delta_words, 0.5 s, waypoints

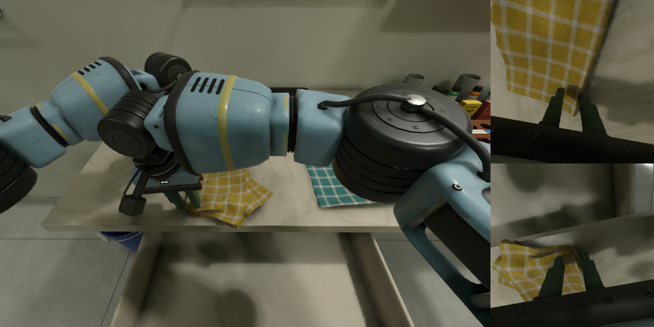R -121 371 256, 14 99 6, -99 14 1, 26. L -119 370 410, 14 99 0, -99 14 0, 25. Base. Head 0 45. Camera 1202, 0 71 71, 100 0 0

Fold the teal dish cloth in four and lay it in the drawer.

R right 4 up 32 away 1 tipleft 5 open 7 L right 4 up 32 away 1 tipleft 5 open 7 B500500500
